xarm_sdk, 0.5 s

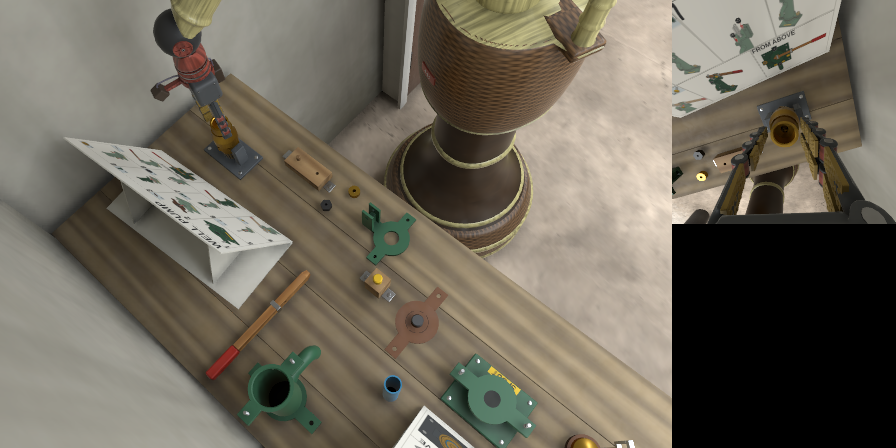R 709 -52 948, -1 0 -100, 14 -99 0, 53. Camera 709 712 1975, -12 -38 -92, -91 42 -6
arm.set_servo_cartesian([708.8, -52.2, 948.0, -179.8, 0.4, 7.9])
arm.set_gripper_position(339)

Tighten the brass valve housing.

arm.set_servo_cartesian([708.9, -53.3, 945.0, -179.7, 0.0, 46.6])
